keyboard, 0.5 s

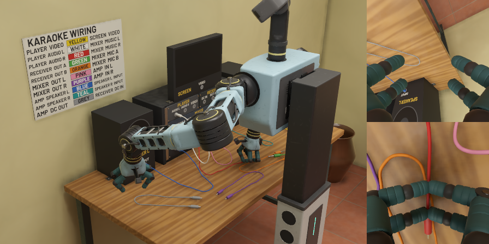R 277 1008 1753, -17 98 -7, -40 -1 92, 0, tips 19 -4 109, 19 6 110, -19 6 105, -19 -7 105. L -183 824 1289, -9 95 29, -95 0 -30, 57, tips 19 36 119, 19 -37 119, -19 -37 119, -19 36 119. Base. Camera 1015, 0 41 91, 100 1 0

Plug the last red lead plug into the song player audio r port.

R> d1 r15 index 0 -1 0 middle 0 0 1 ring 0 0 1
